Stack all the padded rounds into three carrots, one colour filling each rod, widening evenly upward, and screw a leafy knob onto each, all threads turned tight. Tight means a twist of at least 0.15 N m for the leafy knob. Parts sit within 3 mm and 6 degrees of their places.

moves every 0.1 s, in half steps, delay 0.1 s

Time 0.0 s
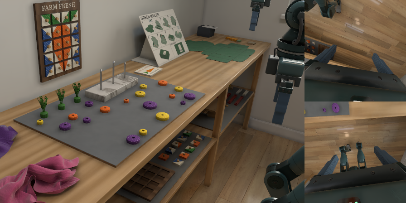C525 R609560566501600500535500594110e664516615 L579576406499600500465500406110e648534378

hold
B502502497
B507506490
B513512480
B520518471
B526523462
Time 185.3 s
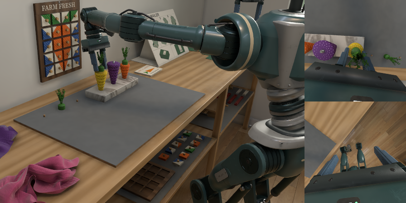C525 R612560605501600499591500542110e686517601 L455610552522596483438500421039e490554503

L500500500502472500500e499494490
L500500500502426500500
L500498498500394500500
L500498498500382500500
L500498500500382500500
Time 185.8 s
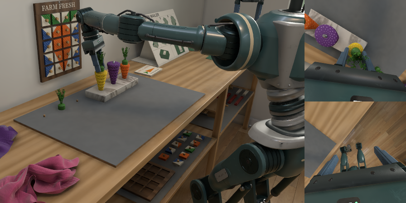C525 R612560605501600499591500542110e686517601 L455610551526596498491500400039e489554497

L500498500500382500500
L500500500500380498500
L500500500500382498500
L500498500500384500500
L500498500500384500500
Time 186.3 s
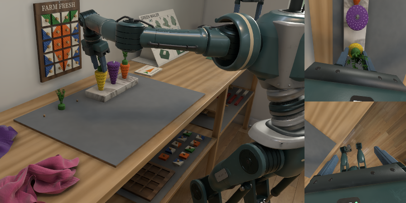C525 R612560605501600499591500542110e686517601 L455610551514597522584500447039e489555479

L500500500502386498500
L500500500502388498500
L502500498500388498500
Re498500500 L502500500500388500500e500492502
L500500500500388500500
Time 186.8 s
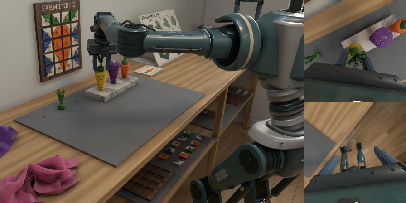C525 R612560605501600499591500542110e686517601 L455610551487596523589501546039e491557469

L500498502500384498500
L500502500500382498500
L500500500500382500500
L500498500500380500500e492486561
L500500500500380498500
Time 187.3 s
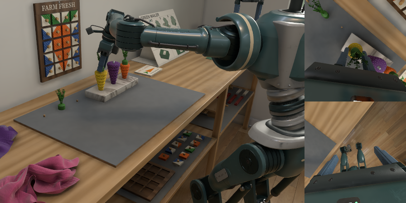C525 R612560605501600500591500542110e685517601 L455609551473596500501501600039e490554478

L500500502500380500500
L500500500500380500500e500490560
L500498502500382500500
L500498500500380500500
L500500500500392500461
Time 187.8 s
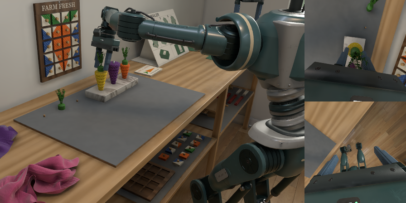C525 R612560605501600499591500542110e686517601 L455609552488596476411501545039e489551494

L500500500500436500500
L500500500500480500500
hold
hold
hold
L500500500500510500500
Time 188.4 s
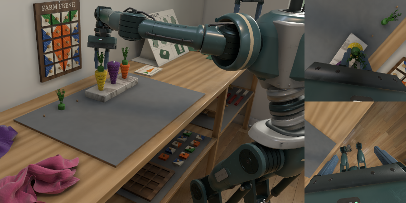C525 R612560605501600499591500542110e686517601 L455609552498596473400500507026e490552500

L500500500500554500500
L500500500500596500500
L500500498502616502500e496496446
L500500498502618502500
L500500500500616500500
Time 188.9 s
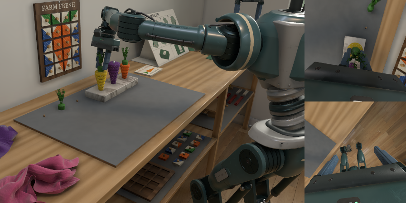C525 R612560605501600499591500542110e686517601 L455609552484596479422501562026e489552493

L498500500500618500500
L498500500502618500500
L498500500502618500500
L498500500502618500500
L498500500502618500500
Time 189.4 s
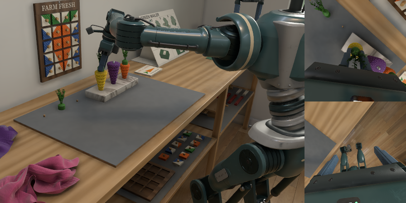C525 R612560605501600499591500542110e685517601 L455609551474596504520501598026e490555477

L498500502502616500500
L498500502502614500500
L498500502502610500500
L498500502502610500500e499494510
L498500504500610500500
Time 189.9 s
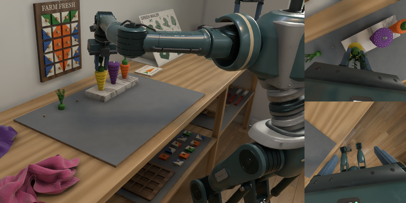C525 R612560605501600499591500542110e685517601 L455609551492597525595501530026e491557469

L498500504500612500500
Re500500498 L500500504500616500500e492490551
L500500504500616500500
L500500504500618500500
L500502504500618502500
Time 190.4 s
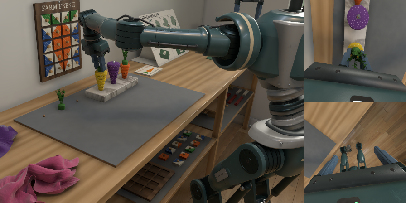C525 R612560605501600500591500542110e686516601 L455609551518596519573500432026e489554480

L502502504500620502500
L502502504500620500500
L502502504500620500500e507492564
L502502502500618500500
L502500502500584500500
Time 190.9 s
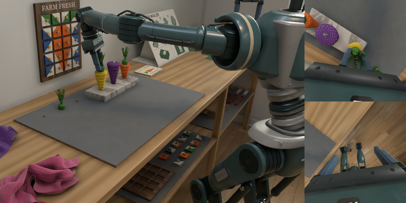C525 R612560605501600500591500542110e686516601 L455609551526596492472500404026e489553499

L502500502500538500500
hold
hold
L502500500500498500513
hold
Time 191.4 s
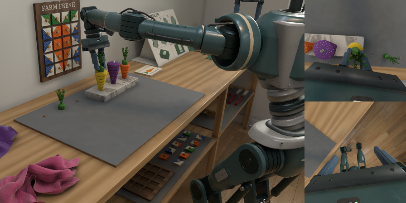C525 R612560605501600500591500542110e686517601 L455609551521596483438500421026e490553502

hold
hold
hold
L500500500500466500500
L500500500500418500500
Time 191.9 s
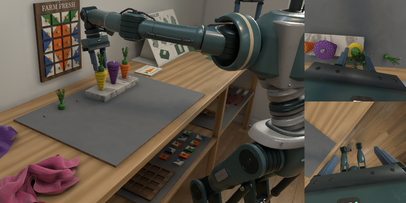C525 R612560605501600499591500542110e686517601 L455609552522596484441500419039e490553502

L498502498500388500500
L498500498500382500500
L500500498500382500500e497500432
L502500500502380498500
L502500500502380498500
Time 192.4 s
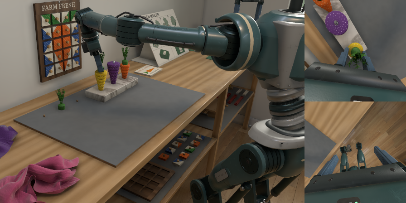C525 R612560605501600499591500542110e686517601 L455610551524597510538500408039e489554489

L500498500500382498500
L500498500500382500500
L500500500500384500500
L500500500500388498500
L500500500500392498500
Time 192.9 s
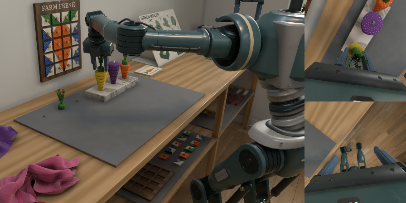C525 R612560605501600499591500542110e686517601 L455610551501596526600501491039e490556472

L500500500500390498500
L500500500500388498500
L500502500500386500500e497490518
L502502502500384500500
L500500502500382500500
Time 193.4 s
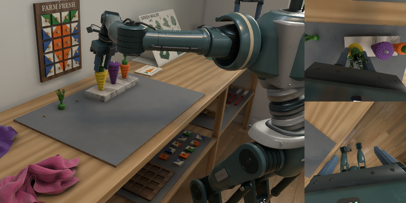C525 R612560605501600500591500542110e686516601 L455610551478596515559501581039e491556471

L500500500500380498500e494488551
L500500500502380500500
L500498500500380500500
L500500500500380500500e498486562
L500500502500382500500
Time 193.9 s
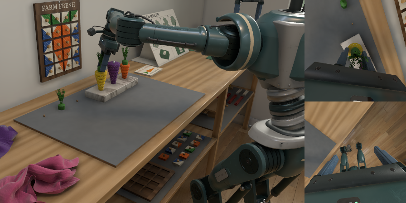C525 R612560605501600500591500542110e686517601 L455609551476596487454500589039e489553485

L500500500500382500500
L500502500500382498500
L500500500500400500461
L500500500500444500500
hold
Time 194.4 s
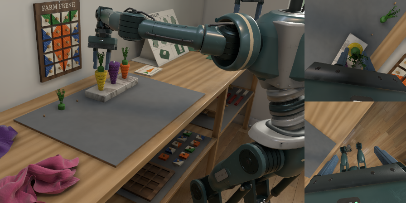C525 R612560605501600500591500542110e686517601 L455609552498596473400500509034e489552499

L500500500
hold
hold
L500500500500520502500
L500500500500564502500
L500500500500600502500
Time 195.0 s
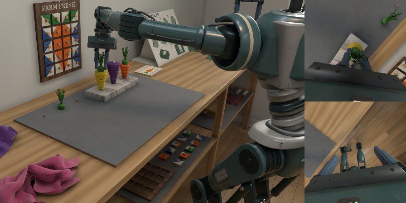C525 R612560605501600499591500542110e686517601 L455609552497596473401501512026e489552499

L500500498502616502500e496492448
L500500498502620502500
L500500500502618502500
L498500500502618502500
L498500500502618502500
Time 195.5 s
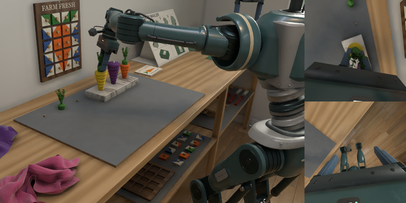C525 R612560605501600499591500542110e686517601 L455609551476596488460501591026e489552486

L498500500502618500500
L498500500502618500500
L498500500502618500500
L498500502502614500500
L498500502502614500500
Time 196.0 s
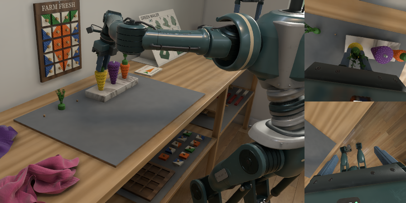C525 R612560605501600499591500542110e686517601 L455610551479596515563502578026e491556472

L498500502502610498500
L498500502502610498500e499494512
L498500504502610500500
L498500504500612500500
L500500504500616500500
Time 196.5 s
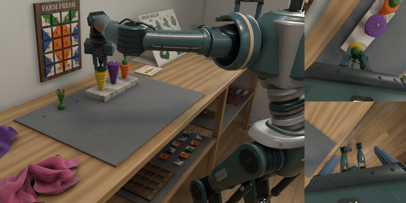C525 R612560605501600500591500542110e686516601 L455610551503597526599501485026e491556472

L500500504500616500500e493488565
L500500504500618500500
L500500504500618500500
L502500504498620500500
L502500504500618502500
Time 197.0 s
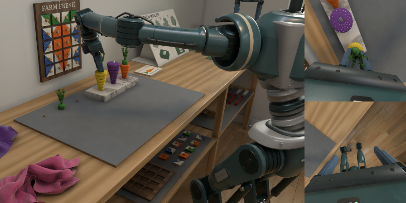C525 R612560605501600500591500542110e686517601 L455610551525596509533500406026e489554488

L502500502500620502500
L502500502500614502500
L502500502500576502500
L502500502500530502500
Le500490502
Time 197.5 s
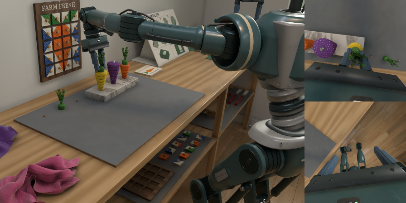C525 R612560605501600499591500542110e686517601 L455610551522596485441501420026e490554501

hold
hold
L502500500498498500513
hold
hold
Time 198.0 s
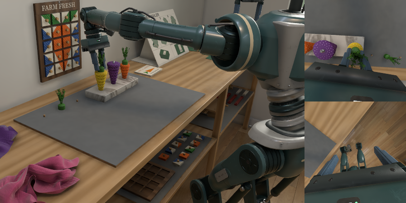C525 R612560605501600499591500542110e686517601 L455610551522596484438501421027e490552502

L498500500500500502500
L498500500500494502500
L500500500500460500500
L500500500500418500500
L500500498500396500500
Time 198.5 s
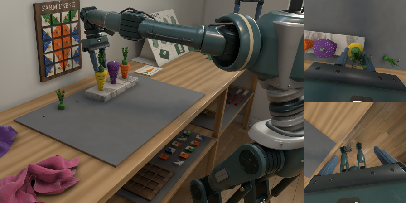C525 R612560605501600499591500542110e686517601 L455610552523596486449500414039e490553501

L500500498500392498500
L500500500502390498500
L500500500500390500500
L500498500500392500500
L500500500500390500500
